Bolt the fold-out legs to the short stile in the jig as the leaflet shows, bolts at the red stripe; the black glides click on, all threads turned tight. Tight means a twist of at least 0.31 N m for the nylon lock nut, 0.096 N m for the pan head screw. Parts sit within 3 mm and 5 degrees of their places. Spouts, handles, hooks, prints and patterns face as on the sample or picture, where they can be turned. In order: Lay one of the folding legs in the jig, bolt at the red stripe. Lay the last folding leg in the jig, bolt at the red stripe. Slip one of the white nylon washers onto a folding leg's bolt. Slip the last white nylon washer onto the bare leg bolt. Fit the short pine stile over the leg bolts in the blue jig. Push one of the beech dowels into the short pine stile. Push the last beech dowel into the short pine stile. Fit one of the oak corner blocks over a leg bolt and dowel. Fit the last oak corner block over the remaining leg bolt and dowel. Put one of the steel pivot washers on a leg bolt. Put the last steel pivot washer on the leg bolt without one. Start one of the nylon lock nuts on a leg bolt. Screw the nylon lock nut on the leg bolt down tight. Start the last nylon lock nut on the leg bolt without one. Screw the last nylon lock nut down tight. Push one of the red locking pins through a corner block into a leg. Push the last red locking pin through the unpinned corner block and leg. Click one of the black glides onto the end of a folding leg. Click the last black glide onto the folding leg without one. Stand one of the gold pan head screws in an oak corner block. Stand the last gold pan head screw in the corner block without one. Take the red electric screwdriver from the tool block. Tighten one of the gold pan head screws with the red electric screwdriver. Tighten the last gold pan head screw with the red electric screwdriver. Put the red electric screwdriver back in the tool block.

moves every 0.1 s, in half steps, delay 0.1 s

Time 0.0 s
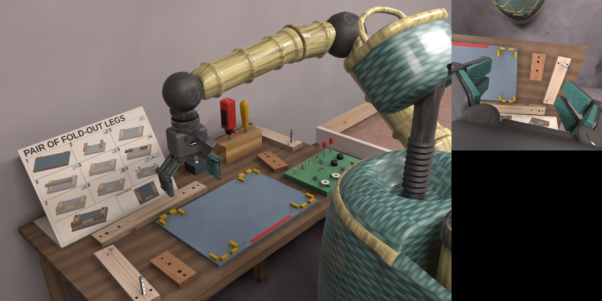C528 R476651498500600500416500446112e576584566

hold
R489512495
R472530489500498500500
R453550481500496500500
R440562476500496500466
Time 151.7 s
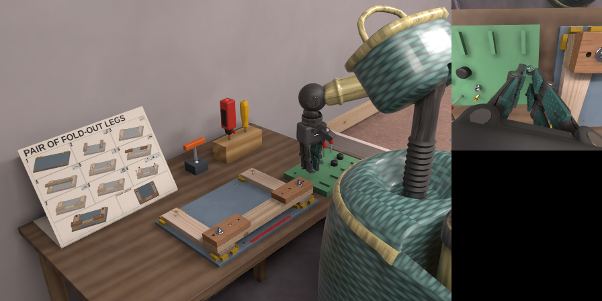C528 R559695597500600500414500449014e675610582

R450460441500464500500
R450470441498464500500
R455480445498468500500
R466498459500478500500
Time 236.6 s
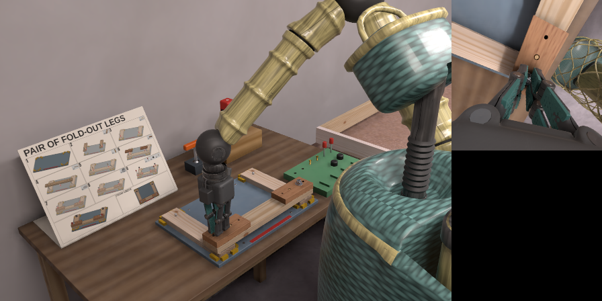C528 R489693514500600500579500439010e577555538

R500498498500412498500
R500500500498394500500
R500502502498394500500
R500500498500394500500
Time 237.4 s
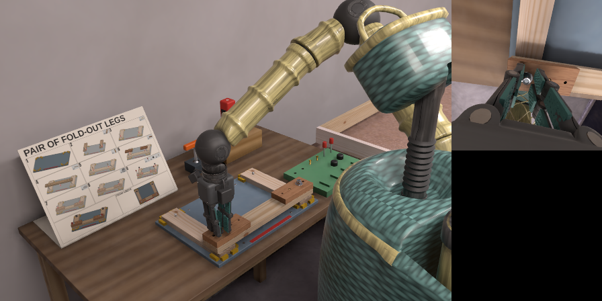C528 R489693514500600500567500574020e583577565

R500500498498394500500
R500502500500394500500
R500502500500394500500
R500500500500394500500
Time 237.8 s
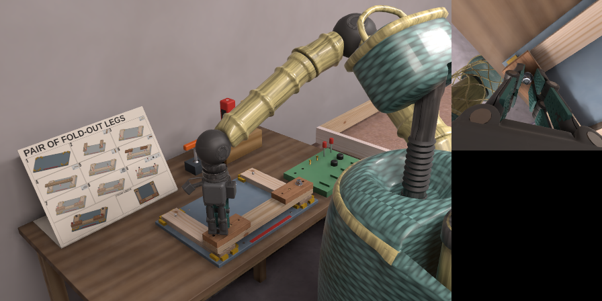C528 R489693514500600500495500600020e584589574

R500500500500392500500
R500500498500394498500
R498500498500394498500
R498500500500394500500
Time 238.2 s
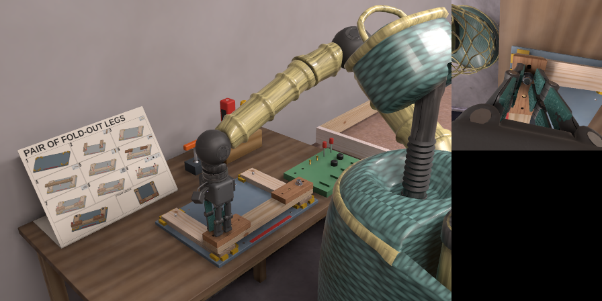C528 R489693514500600500425500566020e584598579

R500502500498394500500
R500500500500394500500
R500500498500392500500
R500500498500394498500
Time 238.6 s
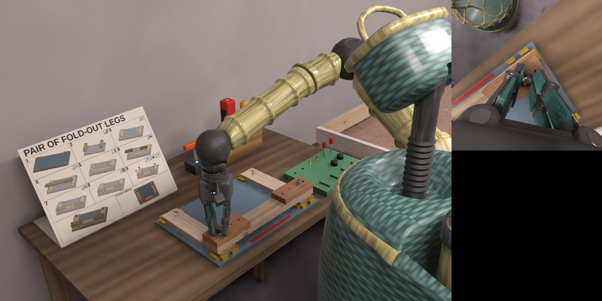C528 R489693514500600500400500494020e585607583

R500500500500394498500
R500500500500394500500
R500500500498392500500
R500500500498392500500
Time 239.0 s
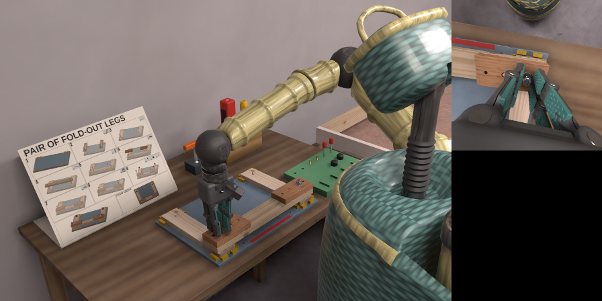C528 R489693514500600500434500425020e584614586

R500500500500394500500
R500500498500394500500
R500500498500402500500e496532507
R498500500500438500500
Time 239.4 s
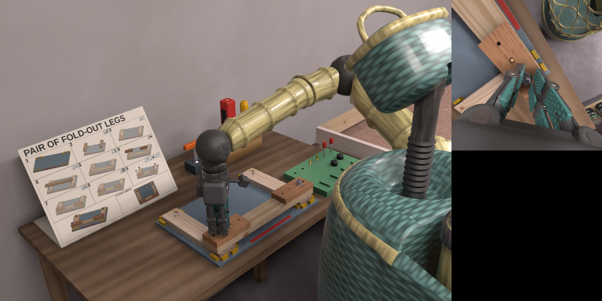C528 R490693514500600500505500400020e584620588

R500502500500476500500
hold
hold
R498500500502546500480
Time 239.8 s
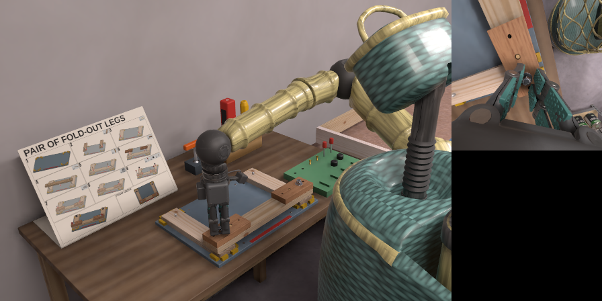C528 R490693514500600500515500401020e584621588

R498500500502588500500
R500498500500604500500
R500498500500606500500e502474492
R500498500500608500500
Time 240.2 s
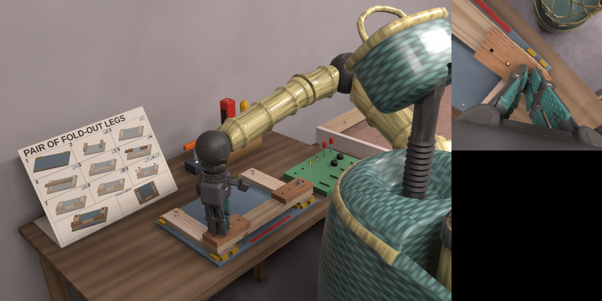C528 R489693514500600500448500415010e584615586

R500498500500608500500
R500498500500608500500
R500498500502606500500e501466488
R500498500502608500500
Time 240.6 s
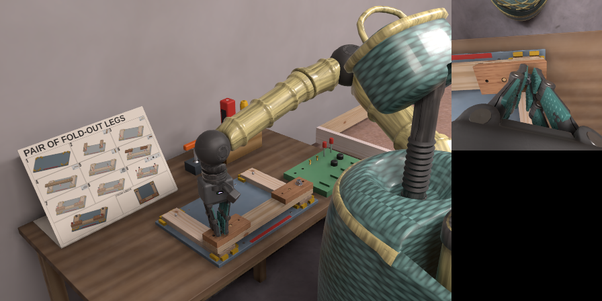C528 R489693514500600500403500478010e584608584

R500498500502606500500
R500498500502606500500
R500498500502606500500
R500496500502608500500
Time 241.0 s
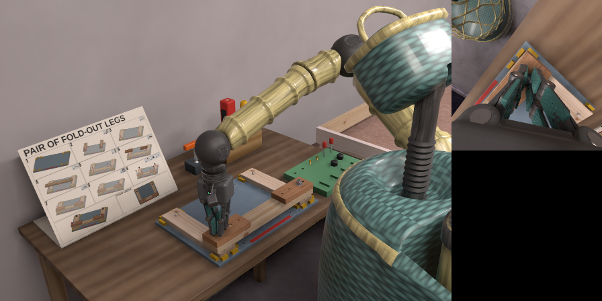C528 R489694514500600500415500553010e584600580

R500496500502606500500e501460480
R500496500502608500500
R500496500502608502500
R500498498502608500500
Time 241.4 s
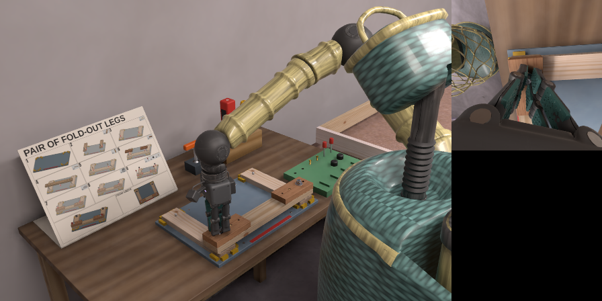C528 R489693514500600500478500598010e584591575

R500496498502606500500
R500496500502606500500
R500496500500608500500
R500496500500608500500
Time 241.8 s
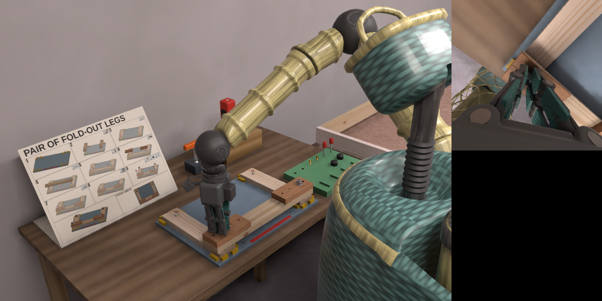C528 R489694514501600500554500584010e583580567

R500496500502606500500
R500496500502606500500
R500498498502608500500
R500496500502608500500
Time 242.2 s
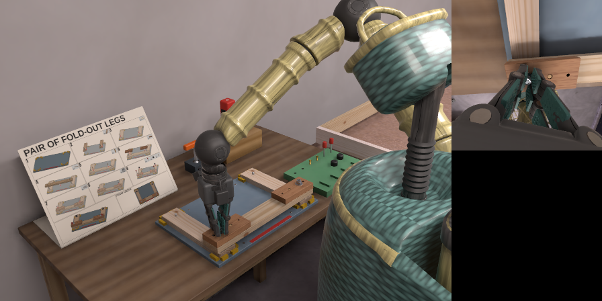C528 R489694514500600500598500521010e581568556

R500496500502608500500
R500496500502608500500
R500496500502600500500
R500496500500564500500
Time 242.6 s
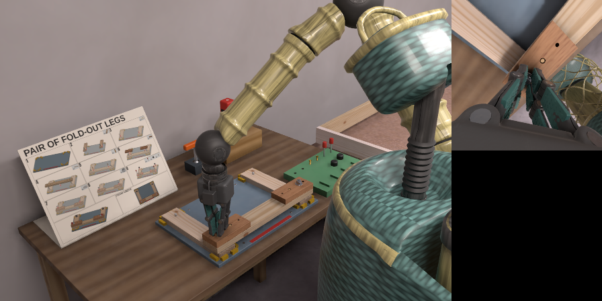C528 R489694514500600500585500448011e578557541

hold
R500498500500506500500
hold
hold
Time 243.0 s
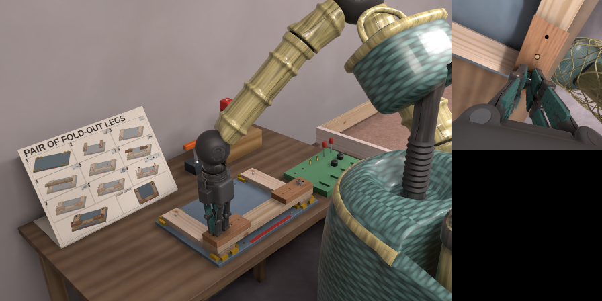C528 R489694514500600500579500439011e577556539

hold
hold
R500494500
hold
R500494498
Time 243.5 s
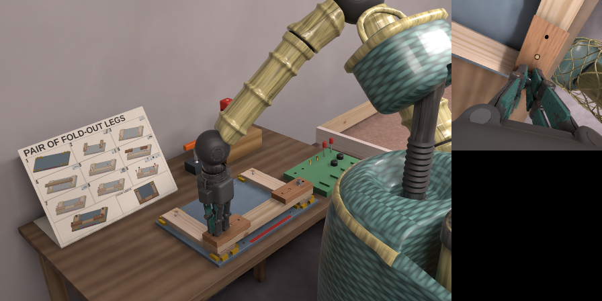C528 R489693514500600500579500439011e577556539

hold
hold
R500498498500454500510
R500498498500408498509
R502498500500388498500
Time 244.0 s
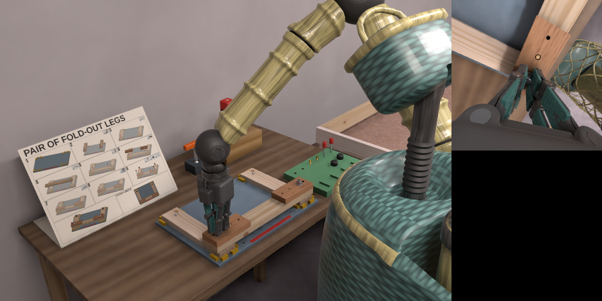C528 R489693514500600500591500458015e579560546

R502500502500386500500
R500502500498388500500
R500502500498388500500
R500500500500388500500
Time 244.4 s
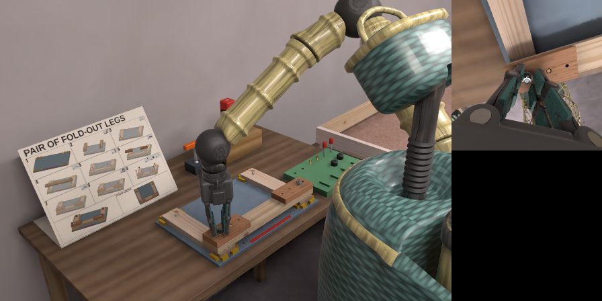C528 R489693514500600500592500539020e582574562

R500500498500396500500
R500500498500434498500
R500500500500476500500
R498500498500496500500
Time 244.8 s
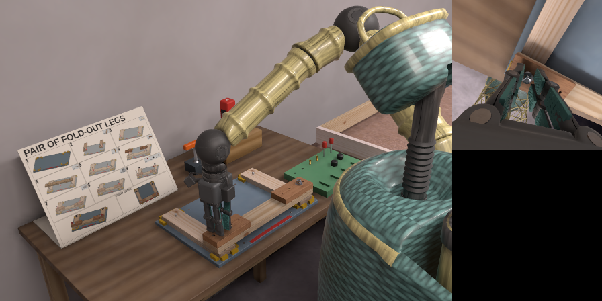C528 R489693514500600500553500584020e583581568

hold
R500500500500508500481
R500500500500546500500
R500500500500588500500
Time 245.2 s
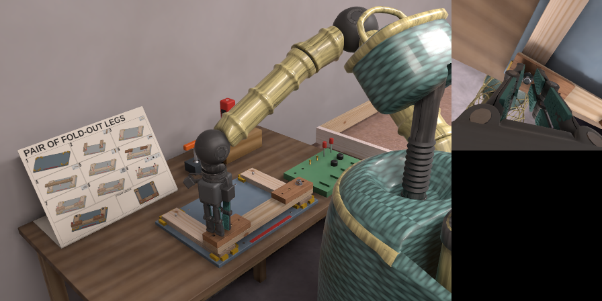C528 R489693514500600500558500582017e583579566

R500500500500610500500
R500500500502614500500
R500500500502614500500
R500498500502608500500
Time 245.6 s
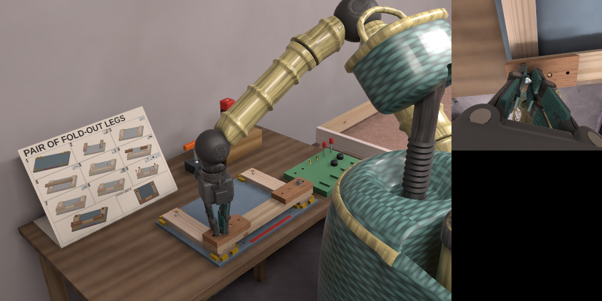C528 R489693514500600500599500516010e581567555

R500498500500584500500
R500498500500556500500
R500500500500478500500
hold
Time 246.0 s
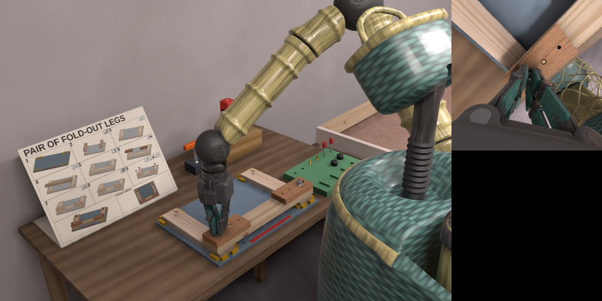C528 R489693514500600500595500469009e580563549

hold
hold
hold
R500500500500498500511
